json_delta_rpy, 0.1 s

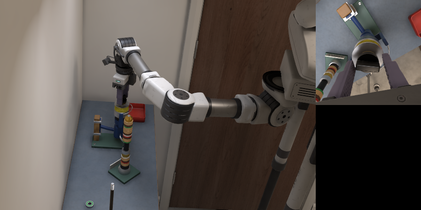R 785 -128 226, 0 1 -100, -19 -98 -1, 47. Camera 544 1287 1189, 6 -82 -56, -98 -14 10

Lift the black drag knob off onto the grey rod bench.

{"arm": {"position": {"x": -0.5, "y": -0.4, "z": -0.1}, "rotation": {"roll": 0.0, "pitch": -0.2, "yaw": -3.1}, "grip": 0.06}}
